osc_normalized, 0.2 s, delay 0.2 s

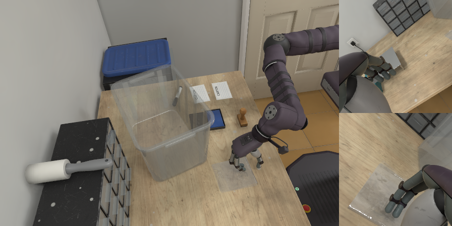R 626 152 28, -5 0 -100, 100 6 -5, 38, tips 22 -4 139, 21 49 141, 4 49 140, -9 32 70, -22 31 62. L 376 508 327, 0 0 -100, -100 0 0, 114, tips 15 24 137, 21 -109 141, 4 -109 141, -13 -110 136, -28 -111 118. Camera 840 697 897, 3 -71 -70, -99 8 -13

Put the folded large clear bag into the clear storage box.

[-0.121, -0.001, -0.019, -0.001, -0.001, -0.015, 0.32, 0.000, 0.000, 0.000, 0.000, 0.000, 0.000, 0.000, 0.000, 0.000, 0.000, 0.000, 0.000, 0.000, 0.000, 0.000, 0.000, 0.000, 0.000, 0.000, 0.000, 0.000, -1.00, 0.000, 0.000, 0.000, 0.000, 0.000, 0.000, 0.000, 0.000, 0.000, 0.000, 0.000, 0.000, 0.000, 0.000, 0.000]
